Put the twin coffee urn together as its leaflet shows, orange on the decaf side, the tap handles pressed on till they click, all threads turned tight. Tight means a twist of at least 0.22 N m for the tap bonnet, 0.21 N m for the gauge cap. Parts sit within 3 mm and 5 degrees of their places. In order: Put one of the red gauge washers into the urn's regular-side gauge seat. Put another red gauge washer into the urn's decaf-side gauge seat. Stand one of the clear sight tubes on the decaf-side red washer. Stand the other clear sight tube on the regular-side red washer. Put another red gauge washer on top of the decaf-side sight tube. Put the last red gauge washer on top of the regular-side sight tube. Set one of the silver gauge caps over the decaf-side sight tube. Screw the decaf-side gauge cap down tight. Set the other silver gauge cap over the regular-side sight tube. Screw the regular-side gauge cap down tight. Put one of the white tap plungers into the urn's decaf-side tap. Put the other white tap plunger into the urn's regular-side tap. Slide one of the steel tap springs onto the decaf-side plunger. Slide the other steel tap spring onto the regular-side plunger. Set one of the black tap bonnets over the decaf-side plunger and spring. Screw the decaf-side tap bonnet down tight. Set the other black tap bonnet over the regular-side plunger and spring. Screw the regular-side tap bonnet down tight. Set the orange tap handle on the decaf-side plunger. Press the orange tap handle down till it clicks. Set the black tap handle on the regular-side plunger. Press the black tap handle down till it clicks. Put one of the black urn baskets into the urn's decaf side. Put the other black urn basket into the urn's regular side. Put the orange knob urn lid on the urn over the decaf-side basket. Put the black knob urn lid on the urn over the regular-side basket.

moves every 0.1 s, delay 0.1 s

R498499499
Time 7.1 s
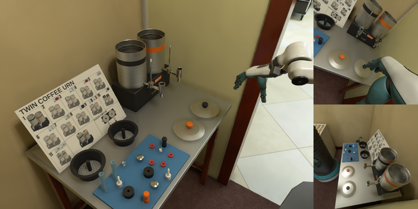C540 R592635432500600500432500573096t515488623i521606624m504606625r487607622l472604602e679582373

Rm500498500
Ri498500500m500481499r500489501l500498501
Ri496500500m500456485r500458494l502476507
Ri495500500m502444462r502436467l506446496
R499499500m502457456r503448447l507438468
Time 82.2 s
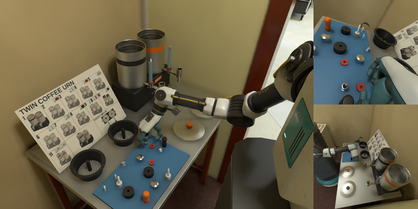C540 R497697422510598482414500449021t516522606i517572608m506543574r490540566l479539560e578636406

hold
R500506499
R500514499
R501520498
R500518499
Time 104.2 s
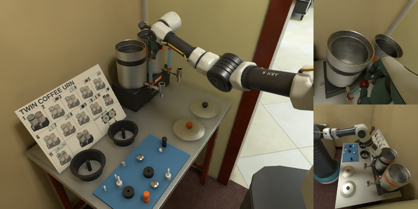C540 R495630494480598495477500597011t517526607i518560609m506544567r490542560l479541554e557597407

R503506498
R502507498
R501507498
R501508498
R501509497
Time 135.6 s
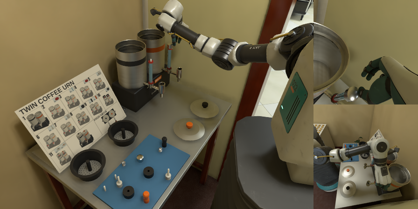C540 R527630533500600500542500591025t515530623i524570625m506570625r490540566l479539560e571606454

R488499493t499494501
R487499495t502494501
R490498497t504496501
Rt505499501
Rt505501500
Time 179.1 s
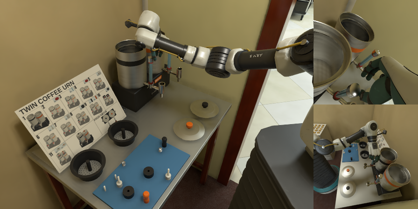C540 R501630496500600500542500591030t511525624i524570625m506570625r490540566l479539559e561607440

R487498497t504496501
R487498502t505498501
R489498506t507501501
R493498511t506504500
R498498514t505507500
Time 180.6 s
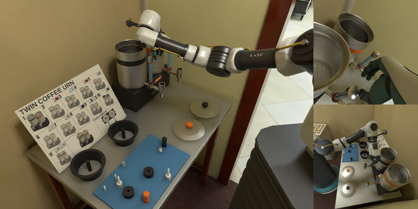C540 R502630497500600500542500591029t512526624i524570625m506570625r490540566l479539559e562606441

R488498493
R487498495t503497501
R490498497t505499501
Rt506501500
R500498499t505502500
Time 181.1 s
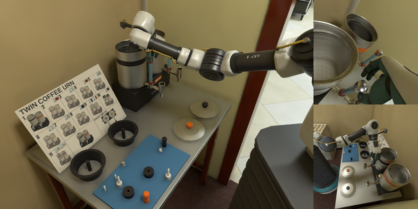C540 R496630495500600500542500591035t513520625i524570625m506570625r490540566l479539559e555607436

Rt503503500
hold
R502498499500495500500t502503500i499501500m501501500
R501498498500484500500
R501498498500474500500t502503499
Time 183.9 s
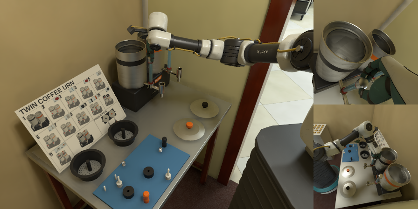C540 R496630493499600499494501600019t513530624i524565625m506563625r490540561l479539555e576602451

R501499499501538500500t506528489i497487496m499488495l500501498
R501499499500538499500t508529488i497486495r500501498l500501498
R502498499500535499500t509529488r500501498l500501498
R502498499500531499500t510529488m500487494
R502498499501524500500
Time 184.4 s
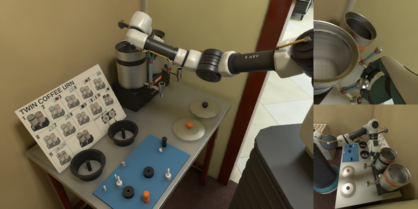C540 R495630493500600499551500586017t510531623i524564625m505563625r490540558l479540552e552606433

R502498499501517500500t511528488r499501499l500501499
R502498499500509500500
Rt513528488r499502499
hold
hold
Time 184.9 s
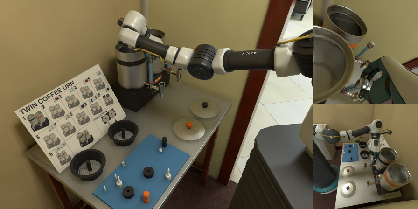C540 R495630493500600500567500574017t510531623i524564625m506563625r490542556l478542551e543600429

Rt508516495i498492498m500493497
Rt500502500i500499500m500499500r500499500
Rt500498500i500502500m500502500
Rt500496500i500504500m500504500
R502498498t502493500i500507500m500507500r500499502l500499501
Rt505493500i500507500m500507500l500499504
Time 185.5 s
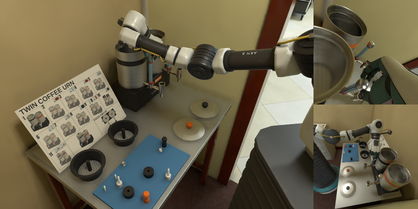C540 R495630493500600500567500574023t509528623i524566625m506565625r490541556l478542551e543600429

Ri500503500r500499506l500499503
Rt504499500i499501500l501499505
Rt502501501
Rt501501501r500500502l500500503
Rr500500502l500500502
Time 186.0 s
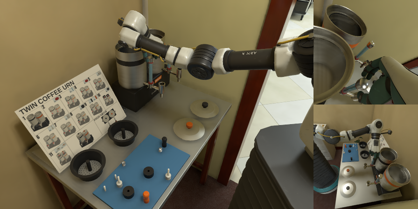C540 R495630493500600500568500574035t514522624i524571625m506572625r490540562l478540556e543600429

Rr500500502
Rr500500502l501500501
Rr500500502l501500501
R502498499500495500500
R502498499500483500500l500499501
R503498499501472501500
R503498500501465501500
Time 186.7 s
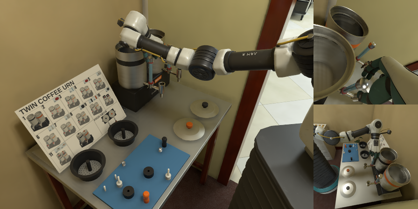C540 R495631493500600499561500579034t515522624i523571625m506572625r490540566l479539559e546602430

R502497499500461501500
R502497499500460500500
R501497498500461500500
R501498499500465500500
R500497498499472500500
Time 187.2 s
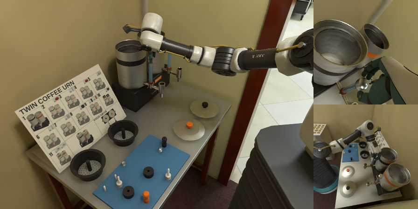C540 R496631493500600501503499600034t515522624i523572625m506572625r490540566l478539560e570607446

R500498498499484500500
hold
hold
hold
hold
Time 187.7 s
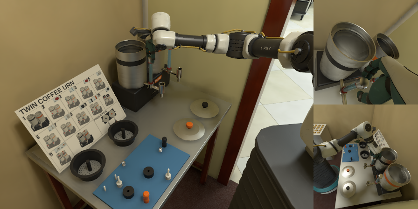C540 R496630493500600500477500597034t515522624i523572625m506572625r490540566l478539560e581597455

hold
hold
R500498500
hold
hold
hold
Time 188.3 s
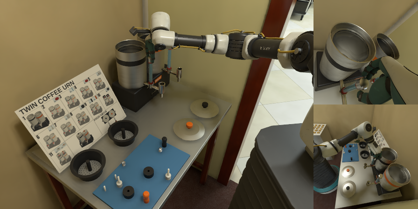C540 R495630493500600500477500597034t515522624i523572625m506572625r490540566l478539560e581597454

Rt500502500i500499500m500499500
Rt500505500i500496500m500496500
hold
Rt500505500i500496500m500496500
Rt500504500i500496500m500496500
Rt500499500i500496500m500496500
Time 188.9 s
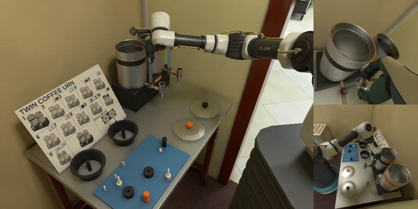C540 R495630493500600500477500597025t515527625i523567625m506567625r490540566l478539560e581597454

Rt500499500i500496501m500496501
Ri500501500m500496501
Rm500495500
Rt501510498i499495498m500497498
Rt502520494i499489497m500493496r500500497l501500498
Rm500493496
Rt502521494i499489497m500491496r500500497l501501497
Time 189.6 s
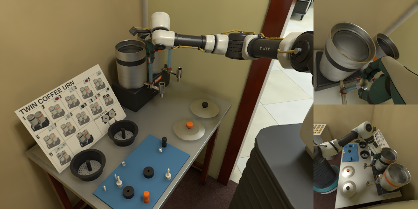C540 R496631493500600500477500597020t514529624i524564625m506563625r490540565l479539559e581597454

R500498499500508501500t503520494m499490496r500500497l501501497
R500498500500518501500r500500497
R500498499500529500500t503522493i498489497r500500497l500500498
R500498499500534499500t505525491i498488496m500490495r500500497l500500498
R500498498500537499500t507528489i497487496m500489495l500500498
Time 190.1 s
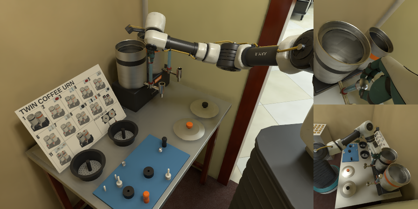C540 R495630493499600500503500600018t511529624i524563625m505562625r490540560l479540555e572605447

R500498499500538500500t510530488i497486495m500488494r500501497l500501498
R501498499501537500500t513529489l500501498
R502498498501533499500t516529489m500486494
R502498498500526499500r500501499l500501499
R502498498500519500500t518529488l500501499
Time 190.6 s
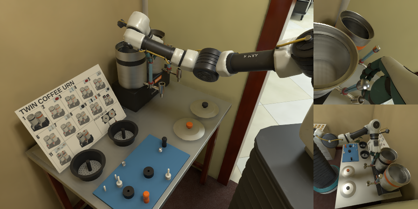C540 R495631493500600500557500582017t506531623i525561625m507564625r490541557l478541552e549605432

R502498498500511500500
Rt519529488m498484493r500502499
hold
Rt520529488i496487495
hold
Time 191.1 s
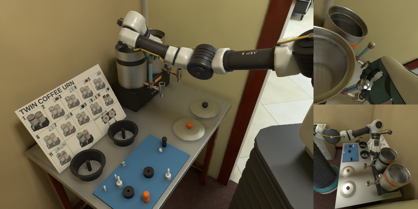C540 R495631493500600500567500574016t507531623i525561625m505564625r490543556l478542551e543600428

Rt521529488i496486494
Rt514526491i497487495m500486494
Rt508512497i499494498m500494498
Rt499500500i500501500m500501500
Rt499498500i500503500m500503500
Rt500496500i500505500m500504500
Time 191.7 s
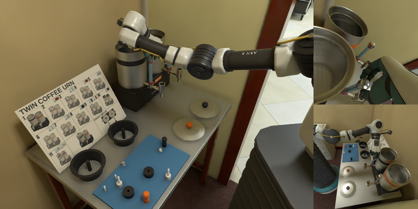C540 R495631493500600500567500574019t509530624i525562625m505564625r490543556l478542551e543600428

Rt503492500i500508500m500508500r500499502l500499501
Rt506493500i499508500m501506500r500498506l501498505
Rt505496500i499505500m501503500r500499505l500499504
Ri499501500r500499503l500499503
Rt502501500r500500502l501498503
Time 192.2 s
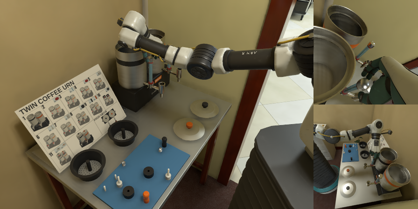C540 R495631493500600500567500574036t513522624i524572625m506572625r490541560l479540555e543599428

Rt501501501l501498503
Rr500500502
Rr499500502
Rl500501501
Rr500500502
R502497498500492500500r500500502l500501501
R502498499500480500500t501500500
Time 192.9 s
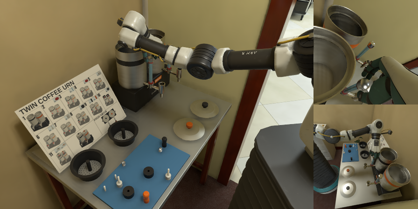C540 R495631493500600500567500574034t514523625i524571625m506572625r490541564l479539559e543599428

R503498500500469501500r500499501
R503498500500463501500
R503497499500461500500
R502497499500460500500
R501497499500462500500
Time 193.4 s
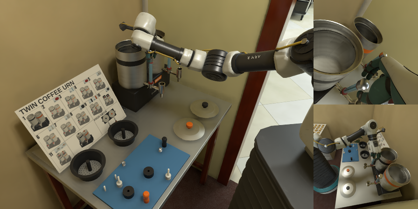C540 R495631493500600500525500597034t515523625i524571625m506572625r490540566l479539559e560608439

R501497498500465501500
R501498497500476501500
R500497498499488501500
hold
R499498499
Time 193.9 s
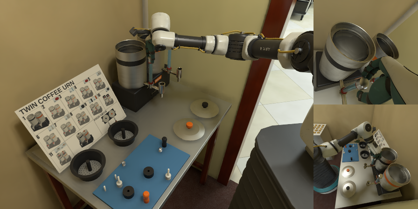C540 R496631493500600500477500597034t515523625i524571625m506572625r490540566l479539559e581597454

hold
hold
Rt500506500i500496500m500495500
hold
Rm500495500
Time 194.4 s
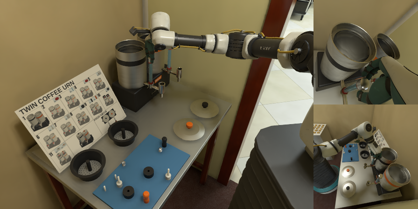C540 R495631493500600500477500597032t515523625i524571625m506571625r490540566l479539559e581597455

Rt500505500i500496500m500495500
Rt500500499m500495500
Ri500496501m500499500
Rt500502499i500501500m500499499
Rt501515496i499496498m500494497r500500499l500500499
Rt502527491i499491496m500488495r500500497l500500497
Rt503528490i498488496m499487495l501500497
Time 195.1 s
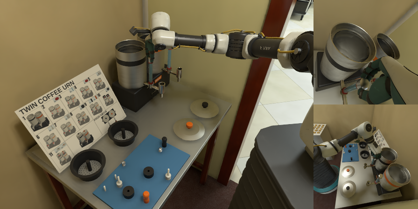C540 R495631493500600500477500597021t515529624i523565625m506565625r490540565l478539559e581597455

R501497500501503500500t502522493i499491498m499489496r500500497
R501497500501513500500r500500497l501501498
R501498500500524500500l501501498
R500498500500532500500t502526491i498490497m500490496r500500497l500500498
R501498499500536499500t505529489i498489496m500488495r500500497l500500498
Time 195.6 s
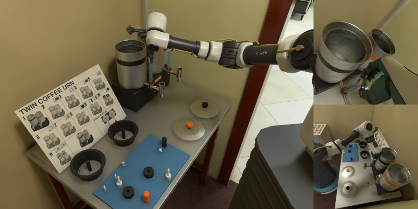C540 R495631493499600500497500600019t513530624i524563625m505563625r490540561l479540555e575604449

R502498499500538499500t508531488i498489496l500500498
R502498499500538499500t511531488m500486494r500501498l500501498
R503498499500535500500t514530488r500501498
R502497498501530500500t516530488l500501499
R501497499501522500500
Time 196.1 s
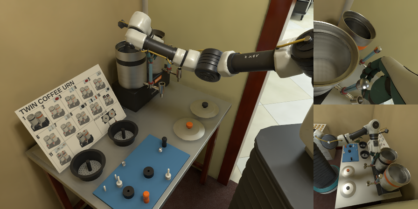C540 R495631493500600499554501584016t506532623i525562624m506562625r490541557l479541552e551605433

R500497499501515500500t518529488i496488496r499501499l500501499
R501497499
R501497499500503500500t521528489r500501499
Rt522528488i497487495r500502499
hold
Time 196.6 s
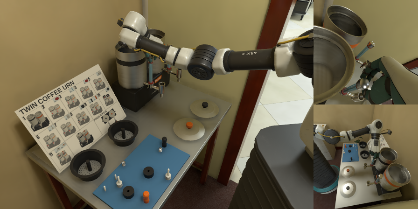C540 R495631493501600500567499574015t505533623i524563625m506562625r490542556l478542551e543600428

Rt517527490m499488495
Rt510512497i498494498m500495498r500499500
Rt499499500i499500500m500501500
Rt500497500i500502500m500503500
Rt500495500i500504500m500505500
Rt505490501i500508500m500508500r500499503l500499501
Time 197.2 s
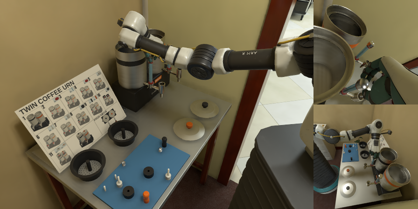C540 R495631493501600500568499574019t504531623i524565625m506564625r490542556l478542551e543600428

Rt509490501i499508500m500508500r500499504l501498505
Rt508494501i499503500m500504500r500499508l500499504
Rt505499501l500499503
Rt503501500l501498503
Rt502501500r500500502l501498503
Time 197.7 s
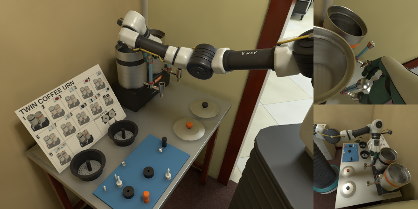C540 R495631493500600500568500574036t513521624i524572625m506572625r490540563l478540555e543599428

Rt501501500r500500502
hold
Rl500501501
R502497499
R502491499l500501501
R502482498l500500501
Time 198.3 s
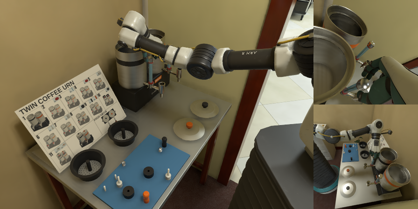C540 R495631493500600500568500574034t515522624i524571625m506572625r490540566l479539559e543599428

R495474494500497501500
R485469489500493500500
R469471480500485500500
R457476472500476500500
R457486463500470500500
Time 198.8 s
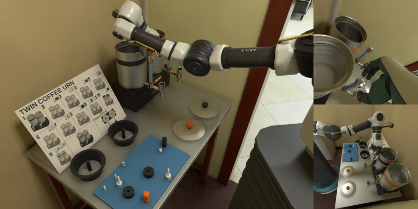C540 R489620490500600500560500580034t515522624i524571625m506572625r490540566l479539559e538594425

R465495458501467500500
R478504455501466501500
R489510455500466501500
R497513454499466500500
R501516454499466500500
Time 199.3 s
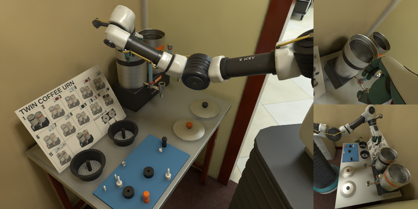C540 R473619470500600501511499599034t515522624i524571625m506572625r490540566l479539559e539605418

R504518453500466500500
R507520453500466500500
R510523450499466500500
R512525447499467500500
R512526445499471500500
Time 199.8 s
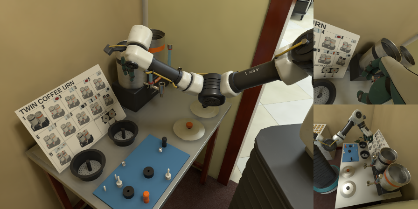C540 R475628448500600501455499589034t515522624i524571625m506572625r490540566l479539559e554623417

R511525446499477500500
R510521454499486500500
R507515467499494500500
R504508481
hold
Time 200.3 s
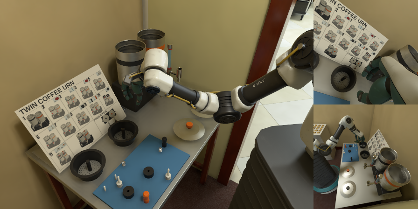C540 R480640425500600500428500570034t515522624i524571625m506572625r490540566l479539559e565635408

R501499498500500500500
hold
hold
hold
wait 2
R500499498
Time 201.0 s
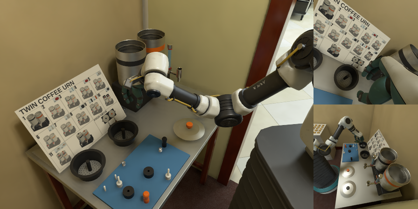C540 R480641423500600500428500569034t515522624i524571625m506572625r490540566l479539559e565636406

hold
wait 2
Ri500501501
R501498499t500495501i499507502m500493497
Rt500483502i497518502m499482485
Rt500475501i494527500m499473466
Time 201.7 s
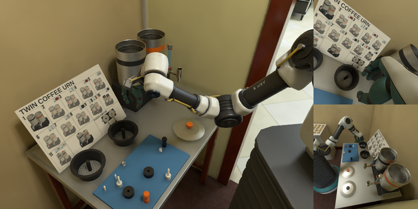C540 R480641423500600500428500569037t515520625i523576626m506568623r490540566l479539559e565636405

Rt501472498i495526497m500480457
Rt500480497i494517496m501489469
Rm501498485
Rm501499494
Rm500501496
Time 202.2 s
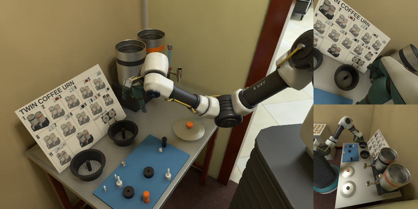C540 R480641423500600500428500569069t515489623i515603625m506543578r490540566l479539559e565636406

R500497497500499500500t500507501i500491501
R499493491500497500500t500511501i500488501
R497493481500493500500t500515501i500489500
R494500467500484500500t500512500
R492509457500475500500t500512500i500493499
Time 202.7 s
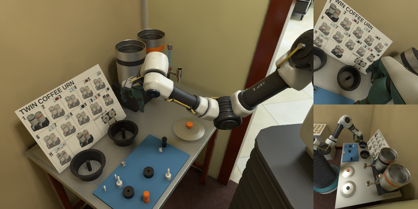C540 R479639419500600500424500565051t515501624i515590626m506544575r490540566l479539559e564636403

R491514454500469500500t500513500i500488500
R491516456500466501500t500513500i500488500
R492516459500466501500t500511500i500488500
R492516459500465501500t500509500i500488500
R492517458500465500500t500508500i500488500
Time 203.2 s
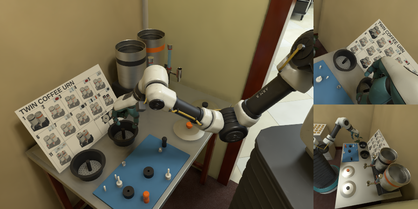C540 R474647398500600501401500517026t515519624i515576625m506544575r490540566l479539559e566640392

R491517456499466500500t500509500i500492500
R490518453499468500500t500508500i500494500
R491518454499474500500t500504500
R493514462500485500500t500501500
R496510473500494501500t501507498i501491498m500500499r500500499l500500499
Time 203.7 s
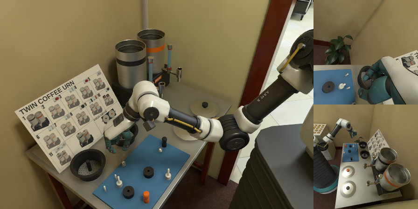C540 R470656377501600500406501466010t515529625i515564626m506544574r490540566l479539559e564640383

R498504486t500502500i500499500m501500500r500499500l501500500
Rm501500500r500499500
R501498499500500500500m500500501r500500501l500500501
Rt500499500m499500500
hold
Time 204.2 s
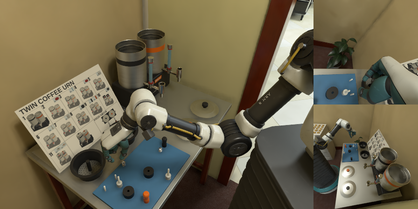C540 R469658372500600500407500464008t515531625i515563626m507544575r490540566l479539560e563640377

R501498499 B500500493
B500500478
B500500460
B500500447
B500500441
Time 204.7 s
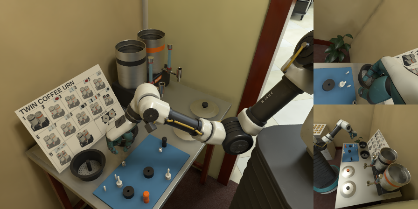C540 R472658383500600500404500472008t515531624i516563626m506544574r490540567l478539560e566640380

B500500442
B500500452
B500500468
hold
hold
